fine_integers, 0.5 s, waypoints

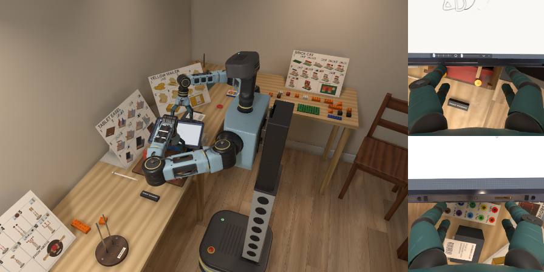R 470 -234 183, -2 24 -97, 97 24 4, 100, tips 18 -58 131, 19 58 131, -19 58 131, -19 -58 131. L 403 41 181, 10 -22 -97, -97 -24 -5, 100, tips 18 58 131, 19 -58 131, -19 -58 131, -19 58 131. Base. Camera -137 1063 1212, 26 -73 -64, -94 -35 1
47031,-23381,18339,-18279,-23366,-2727,9998,1844,-5824,13138,1857,5794,13122,-1857,5783,13125,-1857,-5817,13105,40289,4118,18127,23641,-18664,3296,10010,1846,5819,13111,1857,-5812,13108,-1857,-5816,13086,-1857,5796,13101,0,0,0

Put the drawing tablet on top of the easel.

47225,-20060,17810,-19588,-22913,-4281,8534,2358,-5512,13187,1857,5169,13231,-1857,5792,13088,-1857,-5818,13101,43854,5985,17810,22706,-20206,4568,10311,2386,5827,13025,1857,-6020,13100,-1857,-5780,13124,-1857,5789,13107,-1,25,1
